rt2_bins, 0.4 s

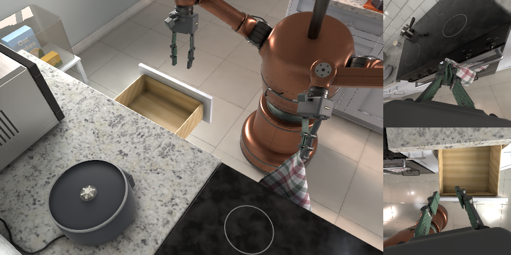R 619 -357 1068, 26 9 -96, 24 -97 -3, 50. L 720 194 1013, 75 24 -61, -32 -68 -66, 1. Camera 1342 189 1817, -50 -35 -79, -56 83 -1

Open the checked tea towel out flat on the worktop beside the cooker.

0 146 153 125 134 96 154 163 146 114 202 152 130 88 255
